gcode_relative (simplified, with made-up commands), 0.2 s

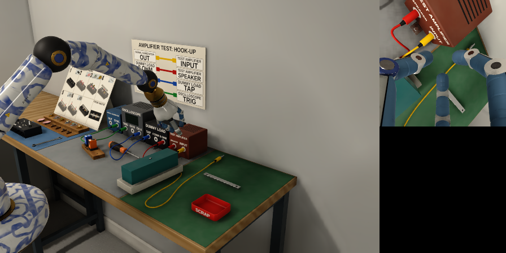R 734 84 146, 53 13 -84, 61 -74 27, 29, tips 0 -23 147, 20 11 147, -20 11 147. Base. Camera 82 -1009 631, 51 79 -35, 84 -55 -1

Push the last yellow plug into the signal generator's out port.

G91 G1 X31.0 Y-38.2 Z-12.2 A0.4 B-2.0 C2.2 S29.7
